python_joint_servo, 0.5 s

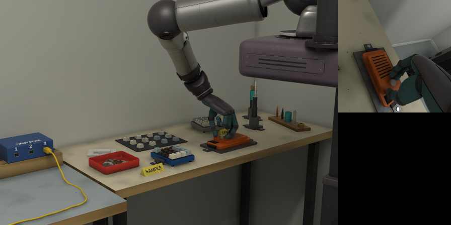R joints -22 101 -61 80 58 68 111, 423 -201 866, 1 0 -100, -91 -41 -1, 26, tips 15 27 124, 24 67 125, 6 68 125, -10 41 65, -22 40 59. Torso joints 904. Base. Camera -442 1091 1311, 63 -74 -24, -76 -65 0
arm.servo_j([-0.377, 1.771, -1.068, 1.388, 1.005, 1.188, 1.939])
arm.gripper.move(0.026)
arm.move_thumb(0.015, 0.027, 0.124)
arm.move_index(0.024, 0.067, 0.125)
arm.move_middle(0.006, 0.068, 0.125)
arm.move_ring(-0.010, 0.041, 0.065)
arm.move_little(-0.022, 0.040, 0.059)
torso.move(0.904)
base.move(0.000, 0.000, 0.000)

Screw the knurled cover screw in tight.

arm.servo_j([-0.493, 1.589, -0.793, 1.791, 1.160, 0.238, 0.830])
arm.move_index(0.023, 0.067, 0.125)
arm.move_ring(-0.010, 0.040, 0.066)
arm.move_little(-0.021, 0.040, 0.058)
